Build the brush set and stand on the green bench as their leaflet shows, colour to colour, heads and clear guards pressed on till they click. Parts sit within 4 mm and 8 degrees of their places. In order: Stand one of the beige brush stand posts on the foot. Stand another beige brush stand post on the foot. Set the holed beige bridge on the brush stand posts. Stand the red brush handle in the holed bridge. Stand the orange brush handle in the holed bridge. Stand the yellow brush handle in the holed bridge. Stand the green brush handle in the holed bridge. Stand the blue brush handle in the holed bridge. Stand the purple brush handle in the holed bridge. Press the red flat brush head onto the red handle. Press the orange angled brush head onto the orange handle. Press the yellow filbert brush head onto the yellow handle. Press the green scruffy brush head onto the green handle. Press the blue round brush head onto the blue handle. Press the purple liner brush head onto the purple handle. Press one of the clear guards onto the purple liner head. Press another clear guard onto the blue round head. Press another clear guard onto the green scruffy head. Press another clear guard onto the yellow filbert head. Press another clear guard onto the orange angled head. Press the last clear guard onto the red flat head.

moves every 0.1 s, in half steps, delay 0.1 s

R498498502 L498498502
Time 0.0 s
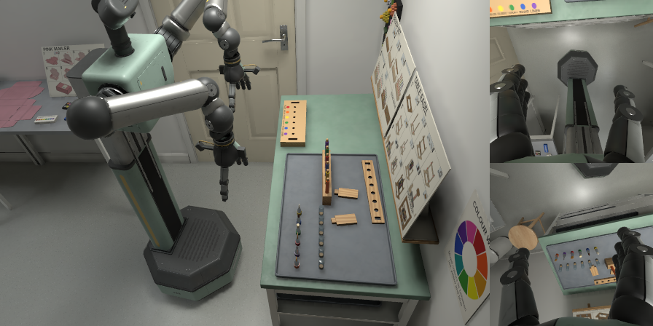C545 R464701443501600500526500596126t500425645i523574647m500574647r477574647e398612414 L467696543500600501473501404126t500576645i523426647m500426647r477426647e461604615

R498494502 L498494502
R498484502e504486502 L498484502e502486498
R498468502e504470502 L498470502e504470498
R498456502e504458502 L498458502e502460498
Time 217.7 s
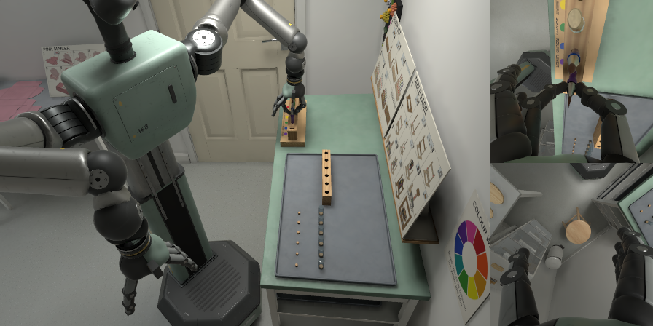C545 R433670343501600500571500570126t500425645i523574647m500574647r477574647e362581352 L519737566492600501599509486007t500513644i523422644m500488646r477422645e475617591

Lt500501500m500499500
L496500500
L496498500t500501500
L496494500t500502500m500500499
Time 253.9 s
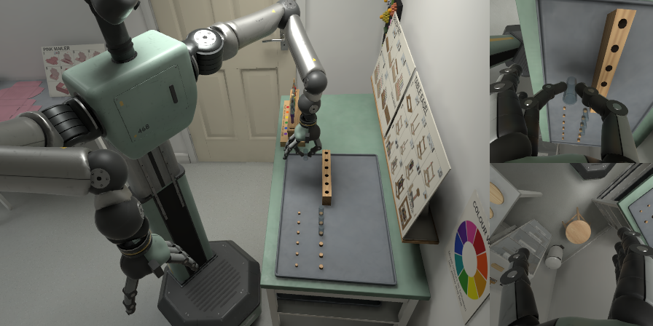C545 R434670344501600500571500570126t500425645i523574647m500574647r477574647e361581352 L526739510495600500599505486011t500515644i523423645m500486645r477422645e509628572

L491466600e418472563
L491466598e417474555
L491464602
L489462599
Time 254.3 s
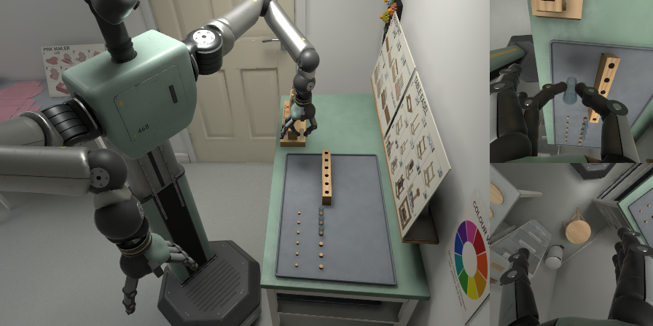C545 R434670344501600500571500570126t500425645i523574647m500574647r477574647e361581352 L525732532495600500599505486011t500515644i523423645m500486645r477422645e490622585

L489460597
L490456595e422474525
L492448592500498498500e426476518
L490444587e437458509
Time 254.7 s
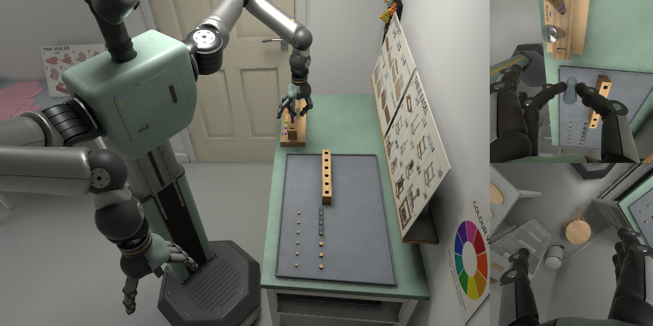C545 R434670344500600500571500570126t500425645i523574647m500574647r477574647e361581352 L523723553495600500599505486011t500515644i523423645m500486645r477422645e472615591

L490454593e452446500
L491470598
L491488598
L492506592
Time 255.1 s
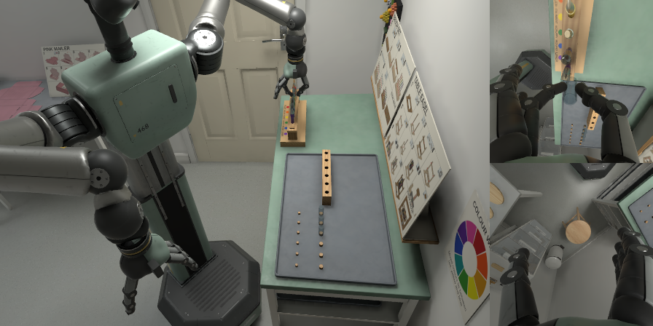C545 R434670344501600500571500570126t500425645i523574647m500574647r477574647e362581351 L522715574496600500599504486011t500515644i523423645m500486645r477422645e462607592

L492518568
L495522538
L497514514
hold
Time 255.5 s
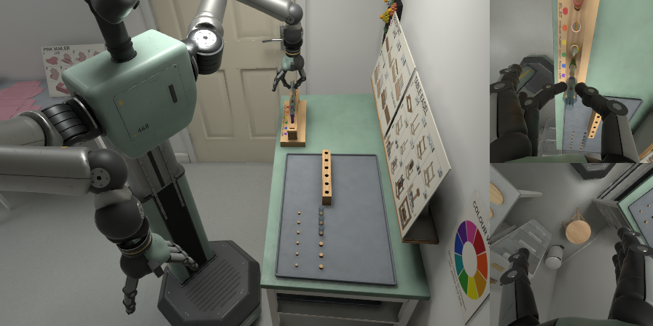C545 R434670344501600500571500570126t500425645i523574647m500574647r477574647e362581351 L521719586496600499599504486011t500515644i523423645m500486645r477422645e462607592

hold
hold
hold
hold
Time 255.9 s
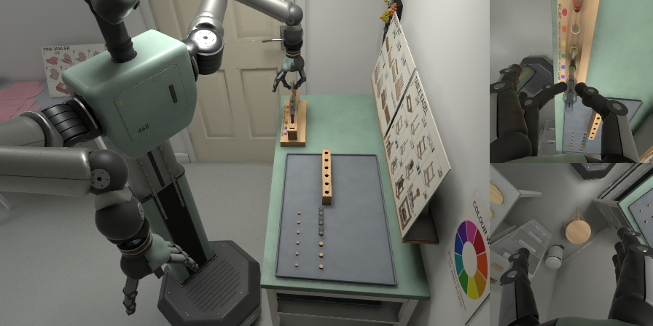C545 R434670344500600500571500570126t500425645i523574647m500574647r477574647e362581351 L521719586496600500599504486011t500515644i523423645m500486645r477422645e462607592

L496498500
hold
hold
hold
L496504502
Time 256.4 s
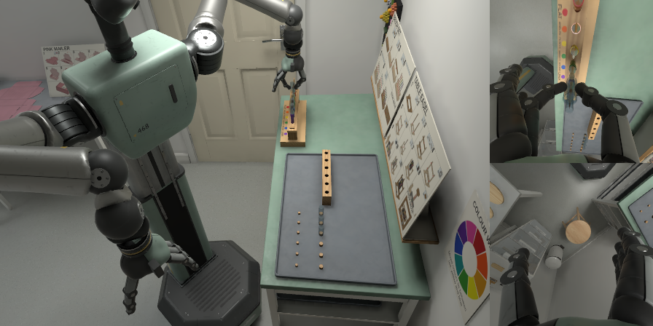C545 R434670344500600500571500570126t500425645i523574647m500574647r477574647e362581351 L521719586496600500599504486011t500515644i523423645m500486645r477422645e462607592

L496512502e502512502
L498514500e504514502
L498516500
L496522500
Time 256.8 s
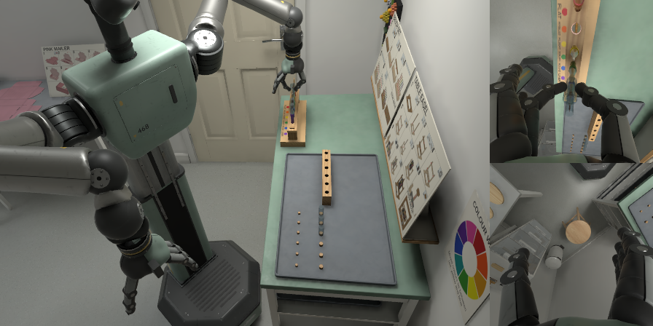C545 R434670344501600500571500570126t500425645i523574647m500574647r477574647e362581352 L521722586496600500599504486011t500515644i523423645m500486645r477422645e462609592

L498528500
L498530500
L498528500
L496522502
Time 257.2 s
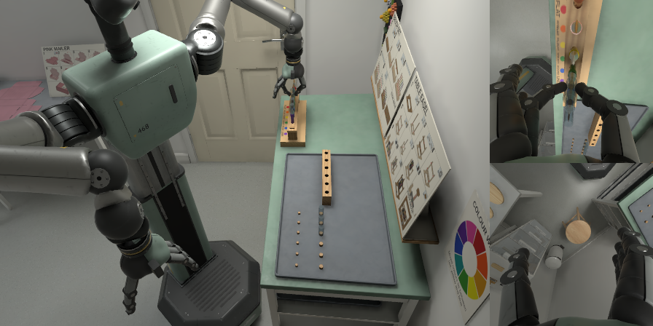C545 R434670344501600500571500570126t500425645i523574647m500574647r477574647e362581352 L521729586496600500599504486011t500515644i523423645m500486645r477422645e465612592

L496516500
L498514500
L496516500
L496514500e506512501
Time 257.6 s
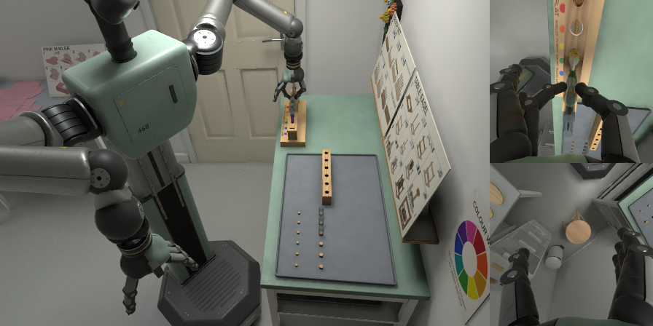C545 R434670344501600500571500570126t500425645i523574647m500574647r477574647e362581352 L521732586496600500599504486011t500514644i523423645m500486645r477422645e467613592

L496516500e506512501
Le506512501
hold
L500514504
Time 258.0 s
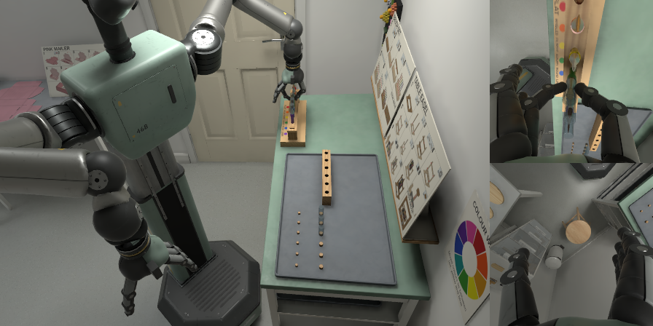C545 R433671343501600500571500570126t500425645i523574647m500574647r477574647e362581351 L521733586496600500599504486010t500514643i523423645m500486645r477422645e467614593

hold
hold
L498508502t500481492m500530485
L498504502t500492497m500513495
L498504502t500500499m500501500
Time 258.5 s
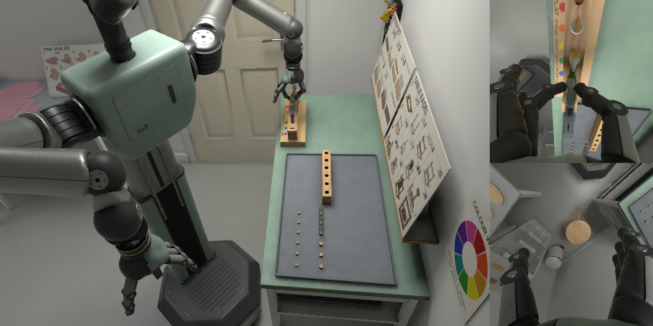C545 R433671343501600500571500570126t500425645i523574647m500574647r477574647e362581351 L521733586496600500599504486011t500514644i523423645m500485645r477422645e466614592

L498502502t500501500m500500501
L498500502m500501500
L496494502t500501500m500500499
L496480502t500502500m500499499
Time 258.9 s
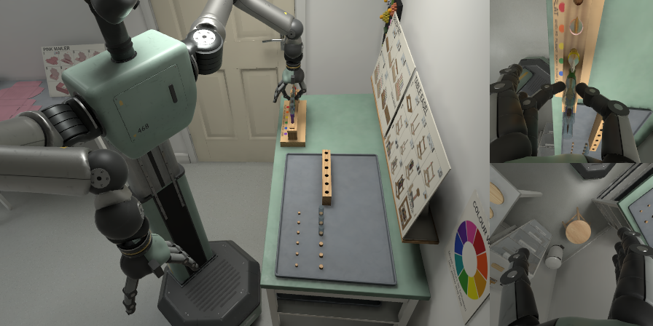C545 R434670344500600500571500570126t500425645i523574647m500574647r477574647e362581351 L521732586496600500599504486015t500516644i523423645m500483646r477422645e466614592

L496464498t500507500i500494497m500495499r500494497
L497444490t500513501i500486492m500489500r500487493
L498434478t500514501i500486492m500487501r500486492e484476497
L500452450t500512501i500487491m500490501r500487491e496490498
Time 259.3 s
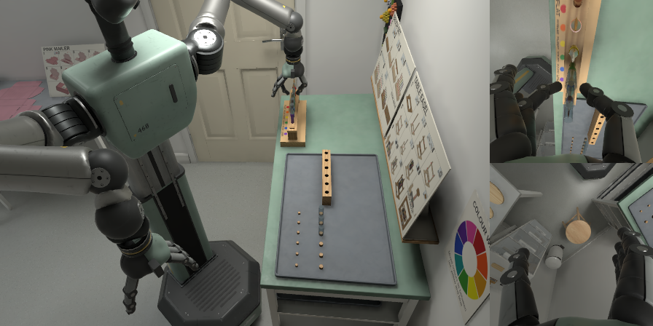C545 R434670344500600499571500570126t500425645i523574647m500574647r477574647e362581351 L521722584496600500599504486035t500526644i523412640m500474646r477412639e463609592

L505476420i500489492r500489492e516504497
L509496402i500491494e532510497
L509506396500500502500r500495497e549516494
L507514394i500496497r500496498e557524493
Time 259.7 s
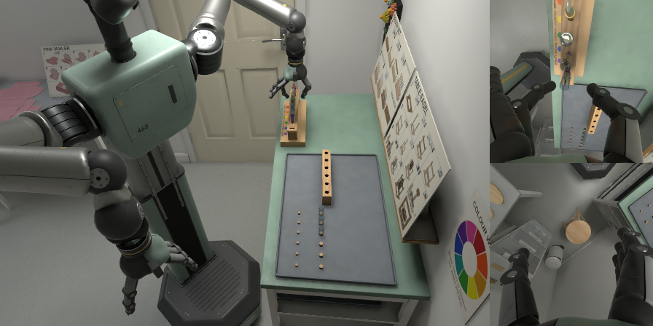C545 R434670344500600500571500570126t500425645i523574647m500574647r477574647e362581352 L523720564495600500599505486047t500533645i523399631m500469646r477401632e469611591

L505522396r500497498e563528489
L505526400m500499500e572530482
L505526398r500499499e580532475
L505526398e583532469
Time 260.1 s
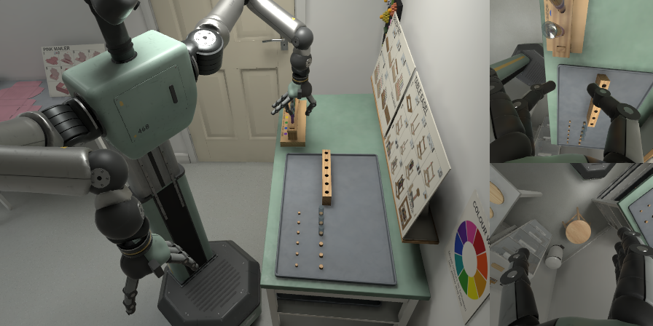C545 R434670344501600499571500570126t500425645i523574647m500574647r477574647e361581352 L525725541495600501599505487047t500533645i523398630m500468646r477398630e484617587

L505526398e584534463
L507528398
L507526398r500498498
L505526400
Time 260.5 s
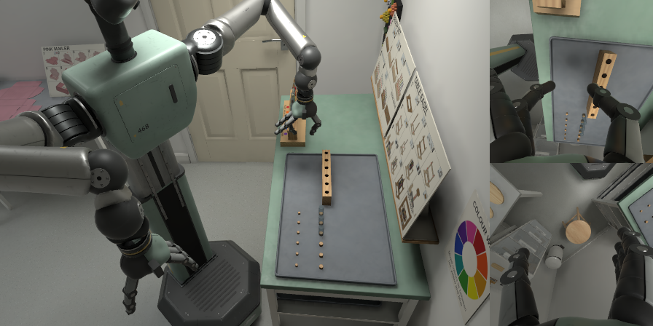C545 R434670344500600500571500570126t500425645i523574647m500574647r477574647e362581352 L526732519495600501599505486048t500533645i523398630m500468646r477399631e503625577

L505526400
L505526400500502502500
L505526398
L507526400
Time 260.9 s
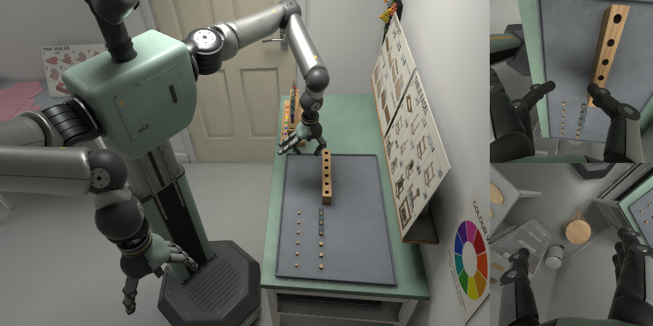C545 R434670344501600499571500570126t500425645i523574647m500574647r477574647e361581352 L528738496494600501599506486048t500533645i523398630m500468646r477399631e520633560

L505526398
L505524400
L507524400
L507526400e535526401
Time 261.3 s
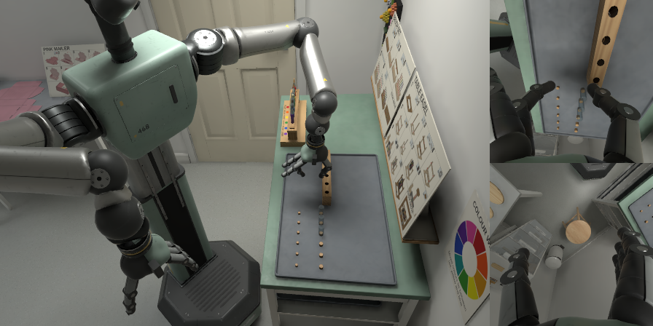C545 R434670344500600500571500570126t500425645i523574647m500574647r477574647e361581352 L530744474494600501599506486048t500533645i523398630m500468646r477399631e531641539

L505526400
L507524398
L505526400
L504528404
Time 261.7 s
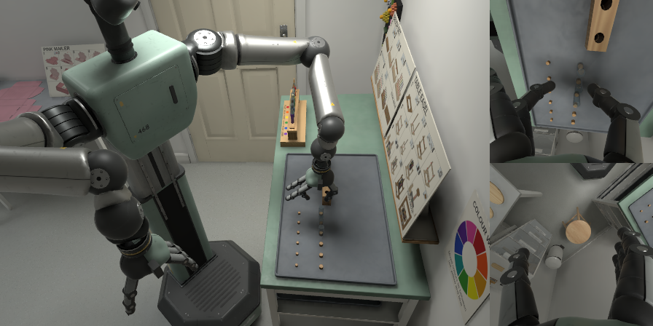C545 R434670343501600500571500570126t500425645i523574647m500574647r477574647e361581352 L531750451494600501599507486048t500533645i523398630m500468646r477399631e535647517

L504528412
L503526438
L501522464498500500500
L501512486
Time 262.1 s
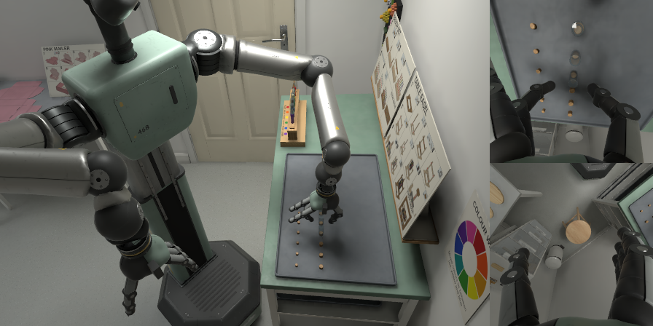C545 R434671343501600500571500570126t500425645i523574647m500574647r477574647e361581352 L532756436493600501599507486048t500533645i523398630m500468646r477399631e534652502

hold
hold
hold
hold
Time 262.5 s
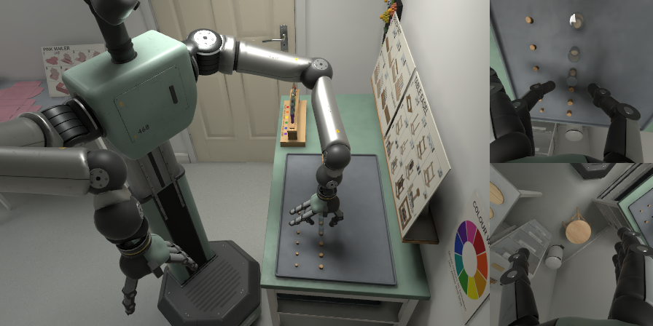C545 R434670344501600500571500570126t500425645i523574647m500574647r477574647e361581352 L532757436493600500599507486048t500533645i523398630m500468646r477399631e534652502

hold
hold
L500498502
hold
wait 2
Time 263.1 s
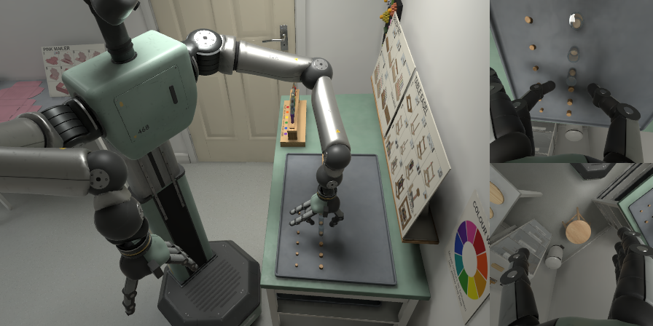C545 R434670343501600500571500570126t500425645i523574647m500574647r477574647e361581352 L533757436493600500599507486048t500533645i523398630m500468646r477399631e534652502

L498508502t500497500m500503500r500498498
L498520502t500495500m500505500
L498534502
L498542502t500495500m500505500r500498498
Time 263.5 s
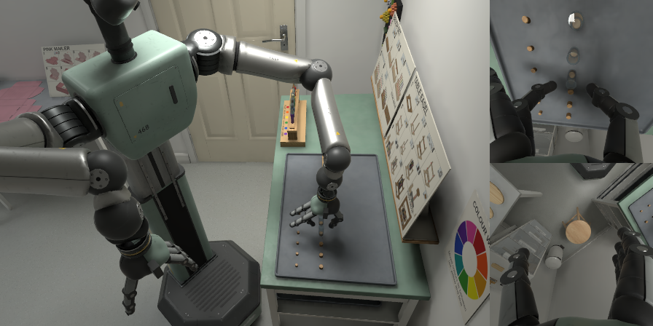C545 R434670343501600500571500570126t500425645i523574647m500574647r477574647e361581352 L533761436493600501599507486040t500530645i523398630m500472646r477399631e533655501

L500536502500500498500t500495500m500504500
L500524502t500495500m500504500
L498512502t500495500m500504500
L498502500500500500500t500495500m500504500
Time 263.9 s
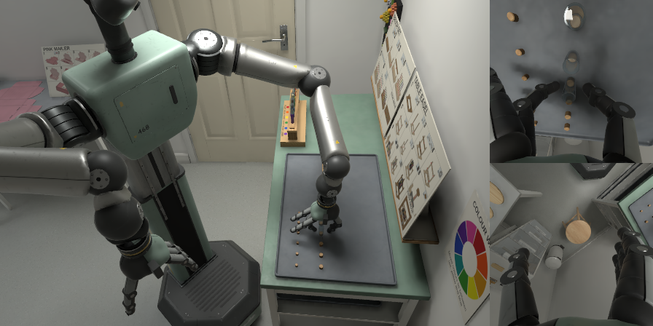C545 R434670343501600500571500570126t500425645i523574647m500574647r477574647e361581352 L533767436494600501599506486030t500525645i523398630m500477646r477400632e532658499

Lt500495500m500504500
L498498502t500495500m500504500
Lt500495500m500504500
Lt500495500m500504500
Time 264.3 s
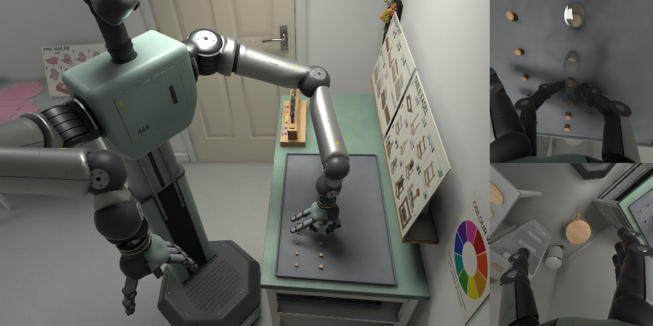C545 R434670343501600500571500570126t500425645i523574647m500574647r477574647e361581352 L533767436494600501599506486020t500519645i523398630m500481646r477400632e532658499

Lt500495500m500504500
Lt500495500m500504500
Lt500499500m500501500
Lt500492496i500501501m500515494r500499499
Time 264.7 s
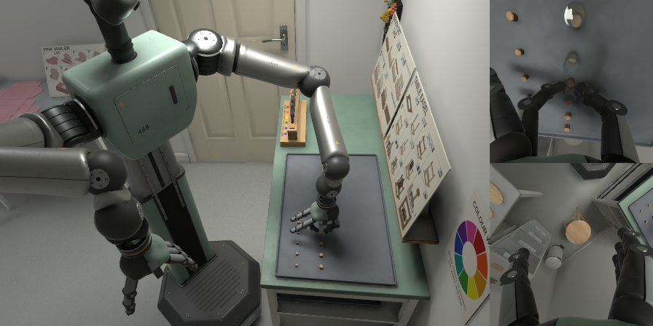C545 R434670343501600500571500570126t500425645i523574647m500574647r477574647e361581352 L533767436494600501599506486015t500516645i523398630m500483647r477400632e532658499

Lt500483492i500504504m500528486r500502502
Lt500477487i500507506m500535479r500505504
Lt500478488i500507506m500534480r500507505
Lt500477488i500507505m500534480r500507505
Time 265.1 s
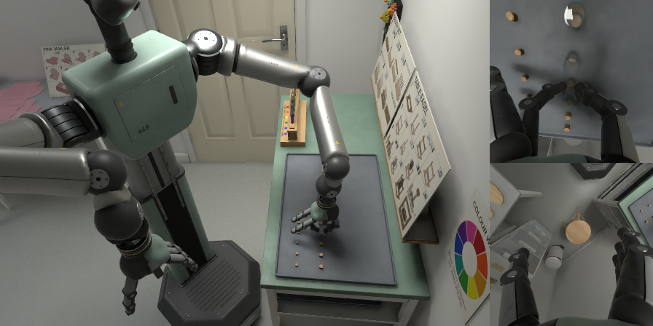C545 R434670343501600500571500570126t500425645i523574647m500574647r477574647e361581352 L533768436494600501599506486011t500514644i523404635m500485646r477405636e532658499

L498494502i500506505r500507505
L498480502t500478489i500505503r500507504
L498462504i500506504r500506503
L496436520
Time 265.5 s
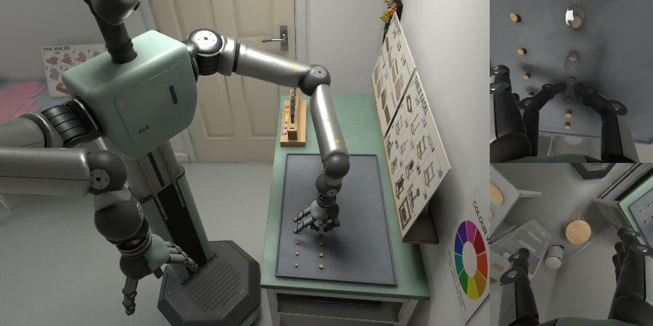C545 R434670343501600500571500570126t500425645i523574647m500574647r477574647e361581352 L533763436494600501599506486011t500514644i523411640m500485646r477414641e533656500

L497418540i500505503r500505503
L494426568r500506503e512456569
L492444592e506456587
L491458606e495468600
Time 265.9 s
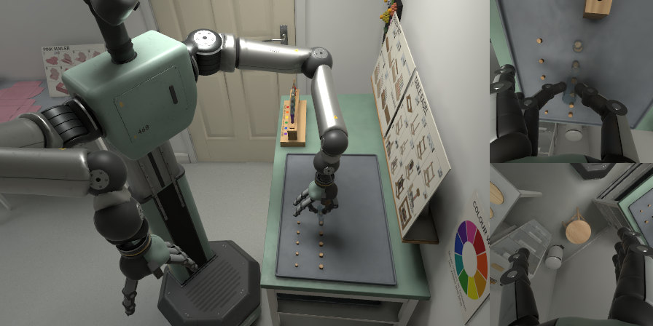C545 R434670343501600500571500570126t500425645i523574647m500574647r477574647e361581352 L532748450495600501599505486011t500514644i523416643m500485646r477420644e535646517

L491466606i500502501r500502501e487472597
L493470608
L493470608
L491470606
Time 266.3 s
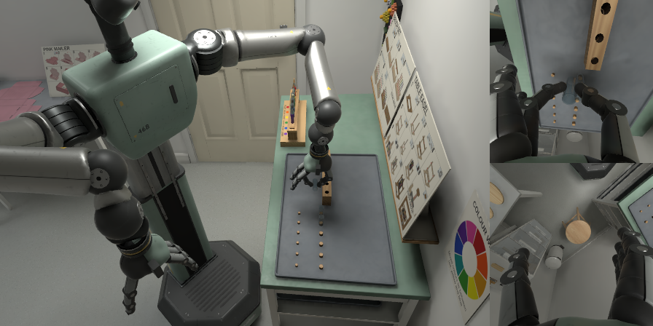C545 R434670344501600500571500570126t500425645i523574647m500574647r477574647e361581352 L531741474494600501599506486011t500514644i523417643m500485646r477422645e531640540

L489470605
L489468607
L491468608500500500500i500502501
L491470608
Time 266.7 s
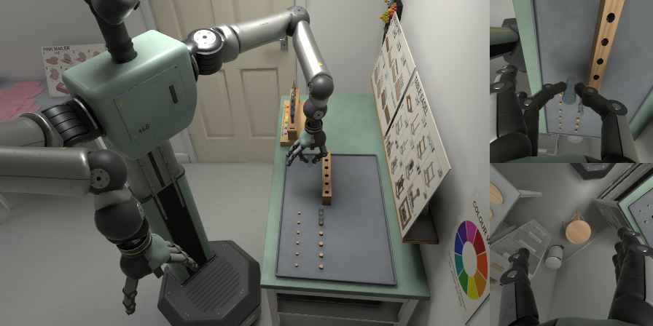C545 R434670344501600500571500570126t500425645i523574647m500574647r477574647e361581352 L529735497494600500599506486011t500514644i523418644m500485646r477422645e519632562

L491470606
L491468606
L491468606e418472565
L489470605
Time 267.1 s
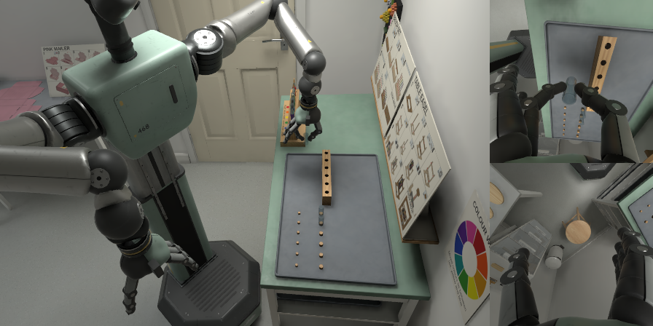C545 R434670344501600500571500570126t500425645i523574647m500574647r477574647e361581352 L528728521494600500599506486011t500514644i523419644m500485646r477422645e501624579

L489470605
L488468609
L491468608
L491468606500498498500
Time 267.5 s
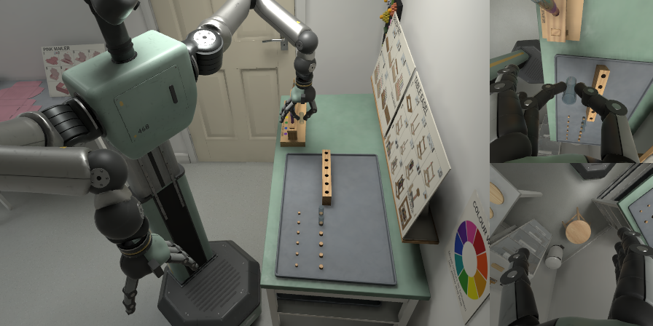C545 R434670344501600500571500570126t500425645i523574647m500574647r477574647e361581352 L526722544494600500599506486011t500514644i523419644m500485646r477422645e482617588

L491468608e433454514
L489472605
L491474606
L490480610502500500500
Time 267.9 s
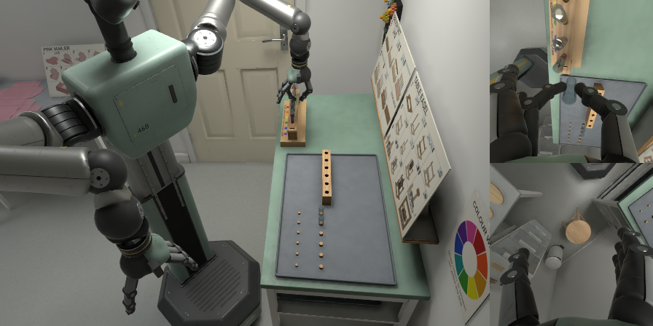C545 R434670344501600500571500570126t500425645i523574647m500574647r477574647e362581351 L525716568495600500599505487011t500514644i523419644m500485646r477422645e468608591

L489486607e466486503
L489498605
L489508599
L492518574
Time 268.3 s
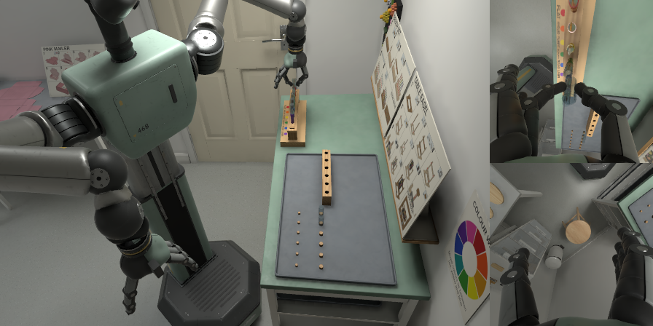C545 R434670344501600500571500570126t500425645i523574647m500574647r477574647e362581351 L523715591495600500599505486011t500514644i523419644m500485646r477422645e463605591

L495522538
L497516514
hold
L496498500
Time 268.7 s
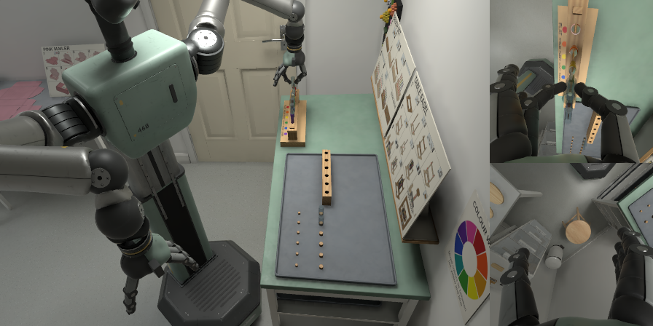C545 R434670344500600500571500570126t500425645i523574647m500574647r477574647e362581351 L523719596495600500599505487011t500514644i523419644m500485646r477422645e464607591

hold
L496498502500500498500
hold
L498502500
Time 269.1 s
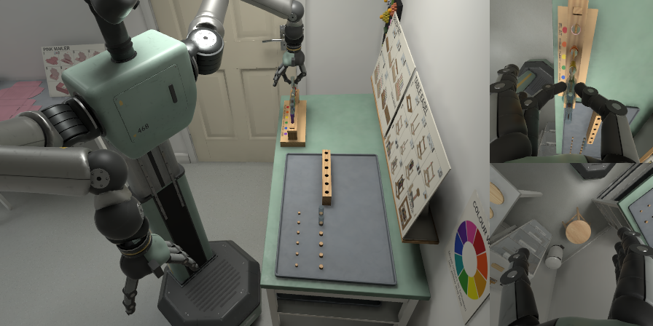C545 R434670344501600500571500570126t500425645i523574647m500574647r477574647e362581351 L523719596495600500599505487011t500514644i523419644m500485646r477422645e463606591

L498508500502500500500
L498512500
L498512498
L496516500
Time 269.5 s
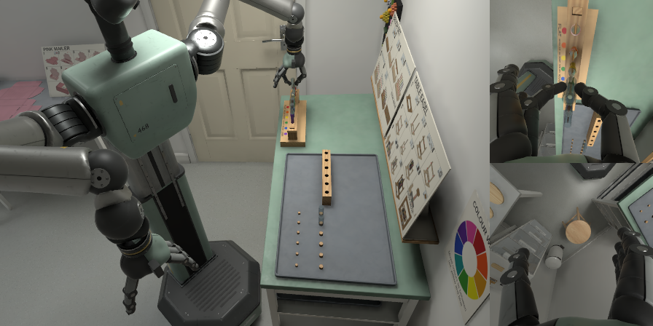C545 R434670344500600500571500570126t500425645i523574647m500574647r477574647e362581351 L523721596495600501599505487011t500514644i523419644m500485646r477422645e465608591

L496526502e508520503
L498530500
L498528500
L498524500
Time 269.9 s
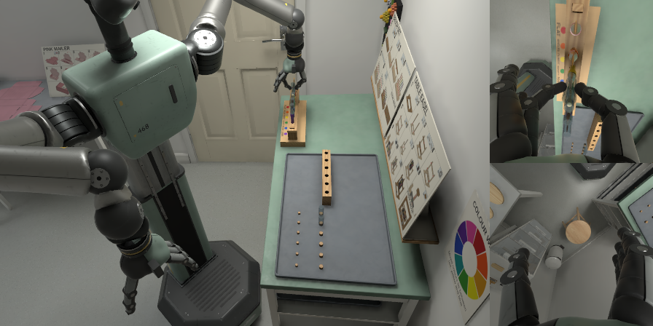C545 R434670344501600500571500570126t500425645i523574647m500574647r477574647e362581352 L523728596495600501599505486011t500514644i523419644m500485646r477422645e467611592

L496520500
L496516500
L496514500
L498514500
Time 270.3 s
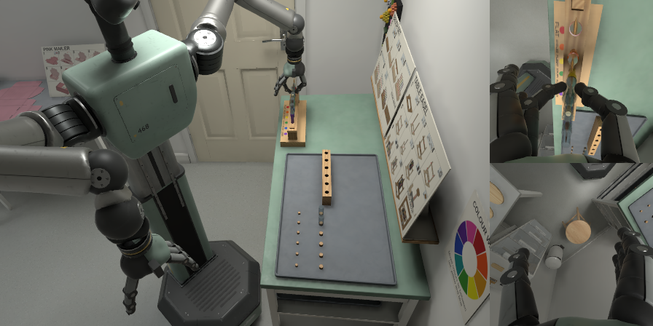C545 R434670344501600500571500570126t500425645i523574647m500574647r477574647e362581352 L523732596495600501599505487011t500514644i523419644m500485646r477422645e468613592

L498514500
L496514500
hold
hold
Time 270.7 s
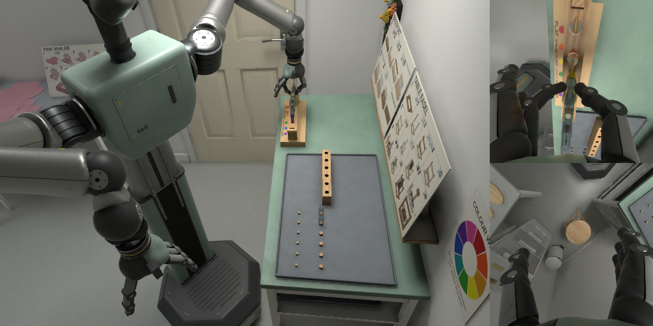C545 R433671343501600500571500570126t500425645i523574647m500574647r477574647e362581351 L523733596495600501599505487011t500514643i523419644m500485645r477422645e469613592

hold
L498508504t500489496m500519492
L498504502t500501500m500501500
L498502502m500501500
L498500502t500501500m500501500
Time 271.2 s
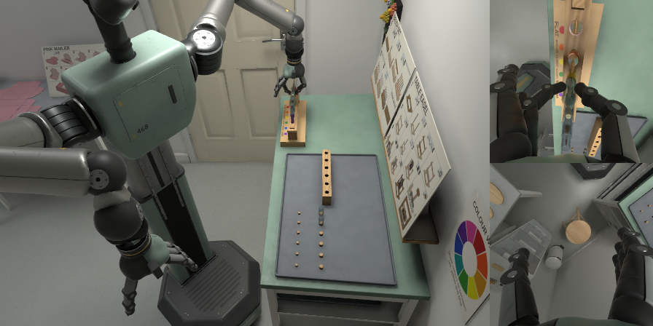C545 R434670343501600500571500570126t500425645i523574647m500574647r477574647e362581352 L523733596495600501599505487013t500515644i523419644m500484646r477422645e469613592

Lt500501500m500501500
L498492500m500500499
L496478500t500505500i500499499m500496500r500498499
L496464498t500511500i500489493m500490500r500487493e486488501
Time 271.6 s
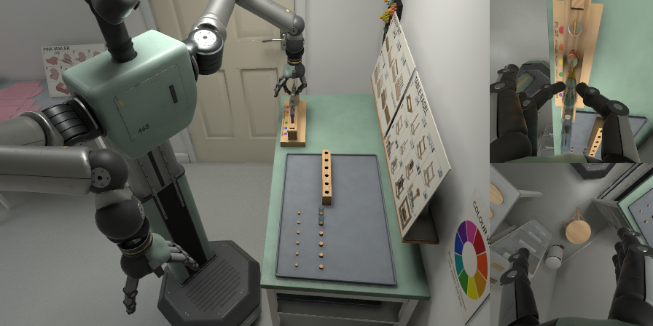C545 R434670344500600499571500570126t500425645i523574647m500574647r477574647e362581352 L523732596495600501599505487016t500517644i523419644m500483646r477422645e468612592

L497444490t500515501i500484490m500487501r500486492e480482500
L498434478t500514501i500485490m500488501r500486492
L500450450i500489492m500493500r500487491
L505474420i500493494r500490492
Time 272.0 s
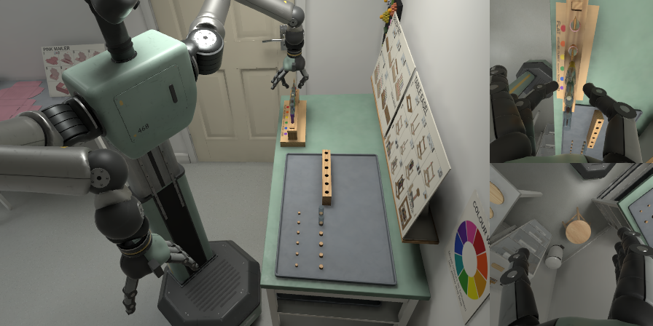C545 R434670344501600500571500570126t500425645i523574647m500574647r477574647e362581352 L523720593495600502599505487043t500530645i523404634m500470647r477406636e464607592

L507490400t500502500
L507498396r500497497e526514498
L507504396i500496496r500498498e536522497
L507510396i500496496e547522494
